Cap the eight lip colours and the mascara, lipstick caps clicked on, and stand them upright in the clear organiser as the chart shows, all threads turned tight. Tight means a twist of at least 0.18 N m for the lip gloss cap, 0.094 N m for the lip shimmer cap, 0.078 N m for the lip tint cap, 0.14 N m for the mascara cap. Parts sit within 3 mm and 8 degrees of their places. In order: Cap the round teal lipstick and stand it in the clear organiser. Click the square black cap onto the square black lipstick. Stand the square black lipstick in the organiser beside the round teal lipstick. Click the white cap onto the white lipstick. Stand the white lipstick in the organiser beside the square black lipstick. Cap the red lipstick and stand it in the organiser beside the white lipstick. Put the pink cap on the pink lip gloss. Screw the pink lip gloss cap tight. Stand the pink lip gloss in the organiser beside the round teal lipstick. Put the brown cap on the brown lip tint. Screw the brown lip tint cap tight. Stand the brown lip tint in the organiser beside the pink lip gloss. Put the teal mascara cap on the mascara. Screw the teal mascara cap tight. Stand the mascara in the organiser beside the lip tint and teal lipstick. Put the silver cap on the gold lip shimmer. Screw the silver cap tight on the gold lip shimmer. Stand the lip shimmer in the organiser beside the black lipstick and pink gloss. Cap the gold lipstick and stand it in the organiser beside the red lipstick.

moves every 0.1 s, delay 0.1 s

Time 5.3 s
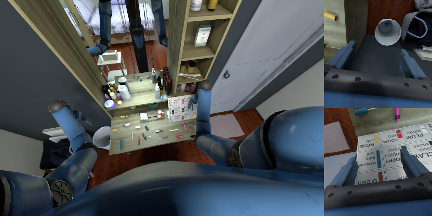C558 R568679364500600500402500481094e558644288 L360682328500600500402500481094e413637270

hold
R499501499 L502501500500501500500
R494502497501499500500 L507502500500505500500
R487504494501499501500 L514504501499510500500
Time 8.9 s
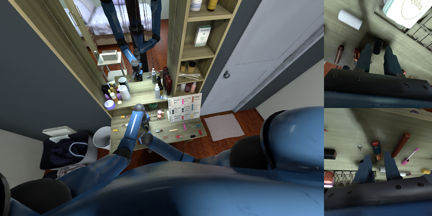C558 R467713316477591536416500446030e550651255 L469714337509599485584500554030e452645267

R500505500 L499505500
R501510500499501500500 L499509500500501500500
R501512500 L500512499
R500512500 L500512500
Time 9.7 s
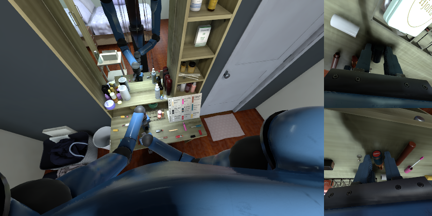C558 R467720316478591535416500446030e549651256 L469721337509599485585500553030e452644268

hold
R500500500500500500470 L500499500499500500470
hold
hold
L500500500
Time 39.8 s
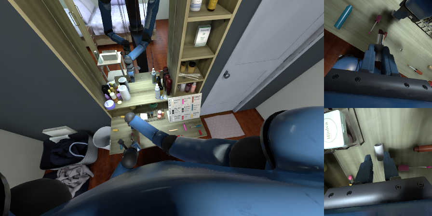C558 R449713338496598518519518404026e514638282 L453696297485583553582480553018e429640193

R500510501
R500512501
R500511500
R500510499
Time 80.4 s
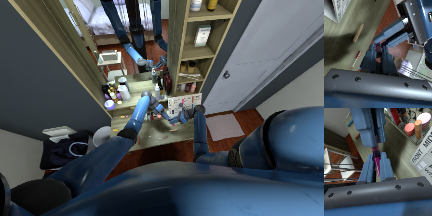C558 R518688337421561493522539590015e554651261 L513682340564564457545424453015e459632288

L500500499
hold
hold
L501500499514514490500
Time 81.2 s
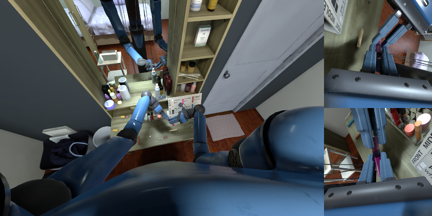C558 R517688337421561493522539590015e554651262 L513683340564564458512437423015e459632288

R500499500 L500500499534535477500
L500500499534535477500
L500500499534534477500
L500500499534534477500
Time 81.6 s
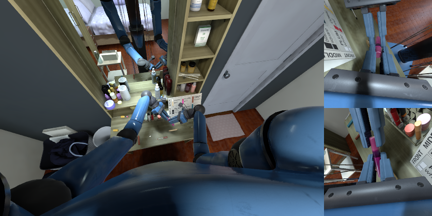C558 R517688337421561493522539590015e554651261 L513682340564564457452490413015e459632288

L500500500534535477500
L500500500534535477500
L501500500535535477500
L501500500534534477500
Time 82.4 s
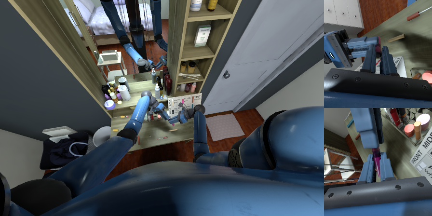C558 R518688337421561493522538590015e554651262 L513683340564564457444577532015e459632288

L501500500534534477500
L501500500535534477500
L500499500535534477500
L500499500534534477500
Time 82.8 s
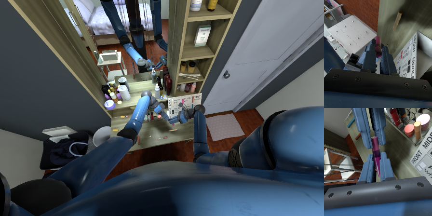C558 R518688337421561493522538590015e554651261 L513683340564564457501555584015e459632288

L500500500534535476500
L501500500535535476500
L501499500534534477500
L500499499534534477500
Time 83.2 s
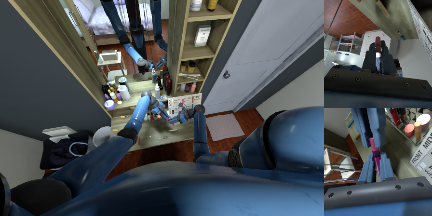C558 R518688337421561493522539590015e554651261 L513683340563564457558497581015e459632288

L500499499534534476500
L500499499534534476500
R500500500500500500500 L500499500532532478510
L500499500520520487507
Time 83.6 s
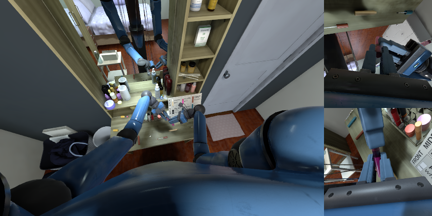C558 R517688337421561493521539590015e554651262 L513683340564564457577442527015e459632288

L500500500506507495500
hold
R500500500 L500499500498497502500
L500499500486485510500
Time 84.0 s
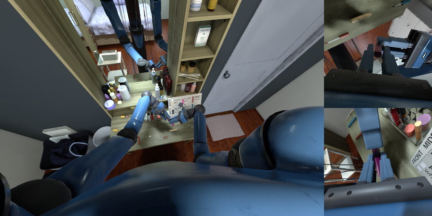C558 R517688337421561493522539590015e554651262 L513683340564564457574434512022e459632288

L500500499473473518500
L500500499468468522500
L500500500467467522500
L500500500467467522500
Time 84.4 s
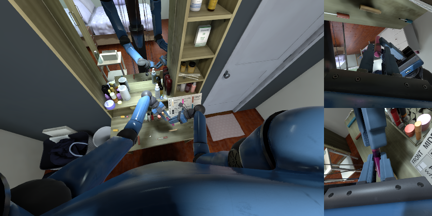C558 R517688337421561493522539590015e554651262 L513683340563564457572470562022e459632288

L499500500467467522500
L500500500467467522500
L500499500467467523500
L500499499467467523500
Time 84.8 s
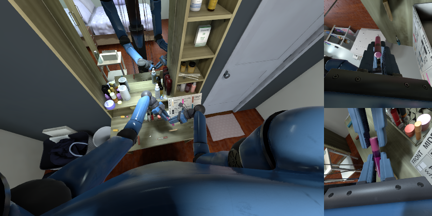C558 R517688337421561493522539590015e554651262 L513683340564564457531530590022e459632288

L500500499467467522500
L500500500466467522500
L500499500469469521478
L500499500481481513500
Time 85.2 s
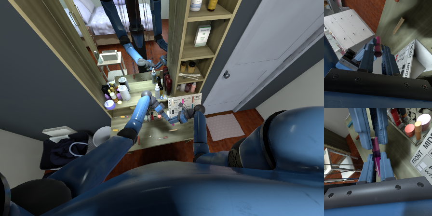C558 R517688337421561493522539590015e554651262 L513683340564564457472572564022e459632289

hold
L500500500
L500500500500500500500
hold
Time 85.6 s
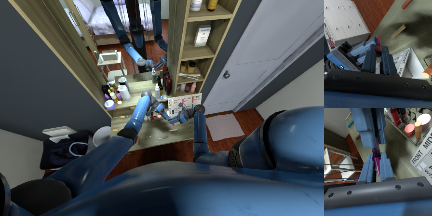C558 R518688337421561493522539590015e554651262 L513683340564564457460575552015e459632289

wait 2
L500500499514514490500
L500500499529528481500
L500500499533533478500
L500499500531532478500
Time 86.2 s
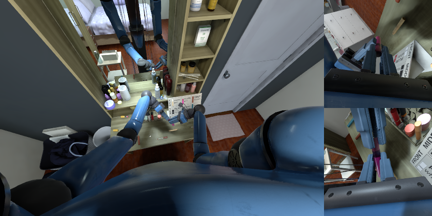C558 R517688337421561493522538590015e554651262 L513683340564564457483566573015e459632288

L500500500492491506500
hold
L500500500
L500500500498498501500
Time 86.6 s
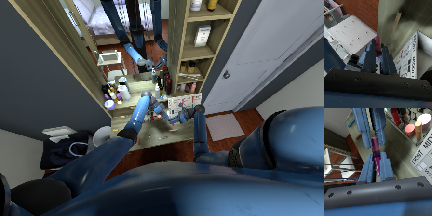C558 R518688337421561492521539590015e554651262 L513683340563564457491561579015e459632288

hold
L500500500504504497500
L500500500516517489500
L500500499527528482500
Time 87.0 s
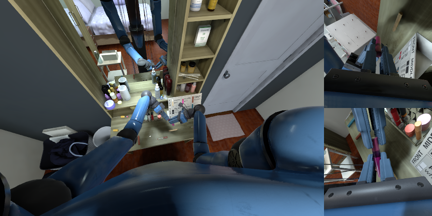C558 R518688337421561493522538590015e554651262 L513683340564564457492561579014e459632288

L500499499529529481500
L500499500525525483500
L500500500517518488500
R500500500500499500511 L500500499510511493500
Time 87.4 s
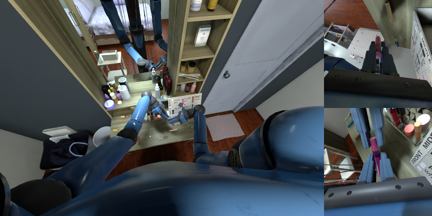C558 R518688337421561493522538590015e554651261 L513683340563564457537523590015e459632288

L500499499505505497500
hold
hold
L500500500
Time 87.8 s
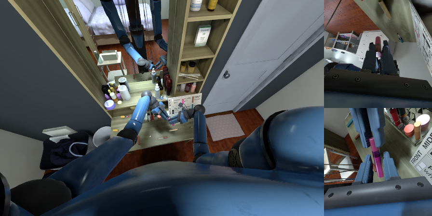C558 R518688337421562493522538590026e554651261 L513683340563565457547512587015e459632288

hold
hold
R504496499 L496499503503502501500
R510492500 L492498507507504502500
R515489501 L488498512511507504500
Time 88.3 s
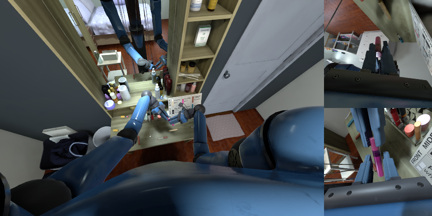C558 R518687337421561493521538590026e554651262 L512683341562566457548511587015e459632288

R516489500501499498500 L484498515514509505500
R507500493505496493500 L480497519517512507500
R497513486509492489500 L476496521520515508500
R489522481511490486500 L474495523520517509500
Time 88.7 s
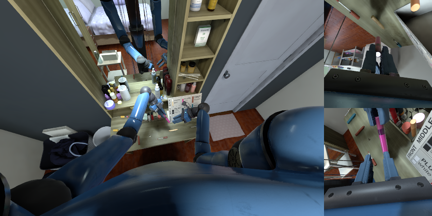C558 R523685336425565493521534592026e554651261 L505682347551578465560497580015e459631290

R486526480511489484500 L473496523519517510500
R485527480510487484500 L474495523518518511500
R486526481510487485500 L474495524517519512500
R487525482509487485500 L475495524515519513500
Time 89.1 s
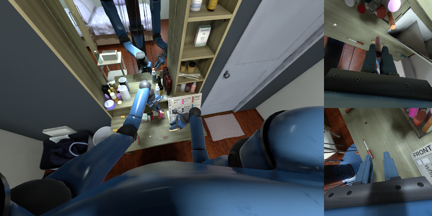C558 R518696327443582493509515598026e553651252 L494680358531593479580487558015e459629292

R487524482507487485500 L475496523514519513500
R489521484506489488500 L477502521512517512500
R491517487504491490500 L481510517509514511500
R493514490503492492500 L488517511506510508500
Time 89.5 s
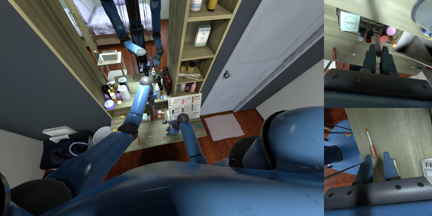C558 R512706320463593495492503600026e555651246 L482679368508599494595494531015e460627294

R494512493502494494500 L494520506504505504500
R496511495501496496500 L497519502
R498508496501498498500 L499515500
R499504498501499499500 L500507500500500500500
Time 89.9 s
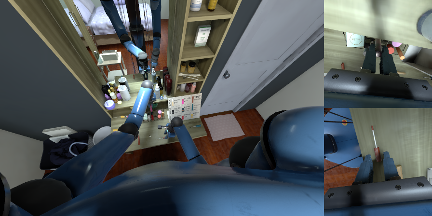C558 R510712316474596495482501598026e556651246 L479687371500600500598500521015e461627293

hold
hold
L500500499
R500500500 L500501499
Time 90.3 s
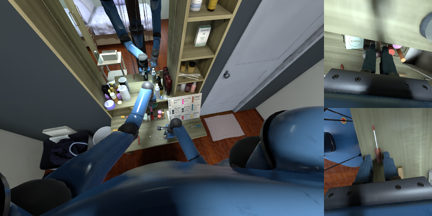C558 R509713316475597495481500598026e556651245 L479689371500600500598500521015e461627294

R501503500 L500507499
R501507500499500500500 L500513499
R500509500 L500516499
R500510500 L500517500
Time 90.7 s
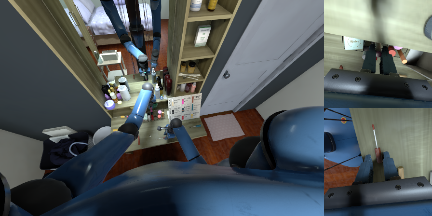C558 R510715316475597495481501598026e556651246 L479692371500600500598500521015e461627293

R500509500 L500517500
R500508500 L500515500
R500506500 L500511499
R500504500 L500508499
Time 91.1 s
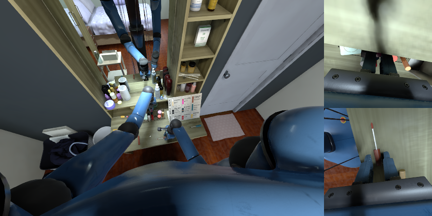C558 R510719316475597494481501598026e556651246 L479700371500600500598500521015e461626294

L500504500500501500500
hold
R500500500
R500500500500500500474 L499500500500500500510
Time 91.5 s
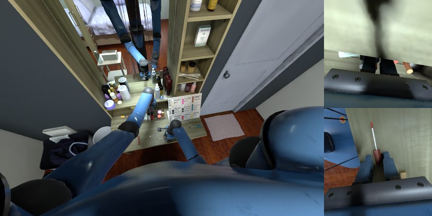C558 R510720316475597494481501598026e556651247 L479702371500600500598500520015e461626295

L499500500500500500509
hold
hold
hold
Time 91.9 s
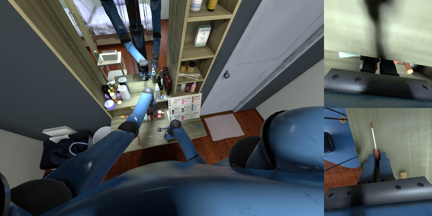C558 R510720316475597494481501598013e556651247 L478702371500600500598500520017e461626295

hold
hold
hold
hold
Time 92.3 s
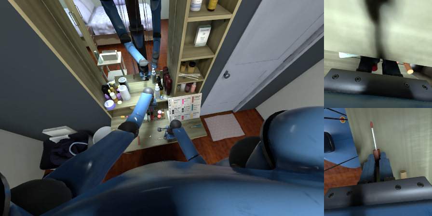C558 R510720316475597494481501598013e556651247 L478702371500600500598500520024e461626295

hold
hold
hold
hold
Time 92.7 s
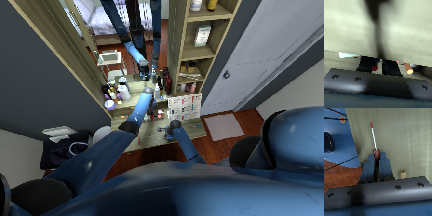C558 R510720316475597494481501598013e556651247 L478702371500600500598500520024e461626295

hold
hold
hold
hold
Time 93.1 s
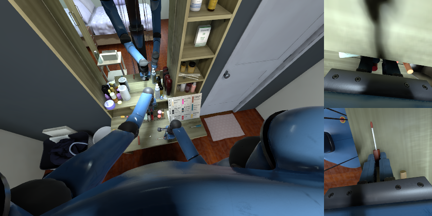C558 R510720316475597494481501598013e556651247 L478702371500600500598500520024e461626295

hold
hold
hold
hold
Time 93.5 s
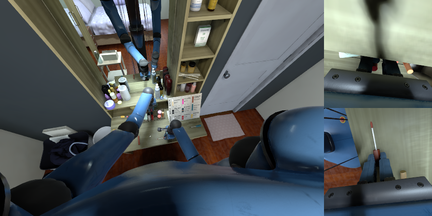C558 R510720316475597494481501598013e556651247 L478702371500600500598500520024e461626295

R500491500 L500491499
R502481501501499500500 L500483498
R506474504506498499500 L498481492
R510469509512496498500 L494483484501500500500
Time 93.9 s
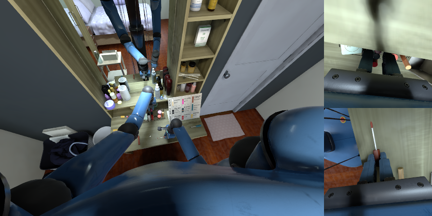C558 R510715316475597496480499598013e556651246 L478697370500600500598500520024e461627293

R513466515519494496500 L487496469
R515467520524492494500 L481509455502500501500
R516468522527491492500 L479516449502500501500
R516468522528491492500 L479518448502500500500
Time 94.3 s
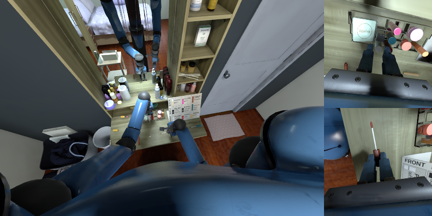C558 R516700324481595524469471591013e559650238 L472697355499600503598500520024e457639278

R516467522527492491500 L479519449502500500500
R517466522527492490500 L480519449502500501500
R517467522527492489500 L480518450
R516467521526494488500 L481517452501501501500
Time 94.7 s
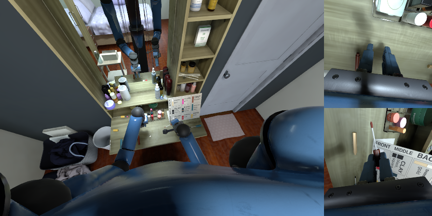C558 R524685334488580559452443567013e565647228 L463705332499600506598500520024e451649253

R513470518522495489500 L483516458
R511475514518496490500 L486515466501500500500
R509482511514498492500 L490513477501500500500
R506488508510499495500 L494511486
